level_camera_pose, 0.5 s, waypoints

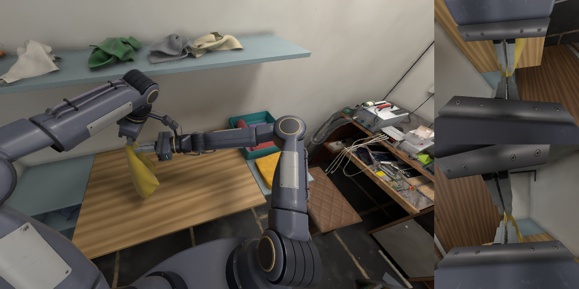R -288 434 382, -99 0 -15, -15 2 99, 3. L -298 396 382, -46 89 1, -2 0 -100, 2. Base. Camera 1570, 0 73 68, 100 0 0
R428608345401500485485502599003 L425599345454589501498500400002 B500500500

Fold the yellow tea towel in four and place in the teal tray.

R428609345401500485485502599005 L425599345454589500499500400002
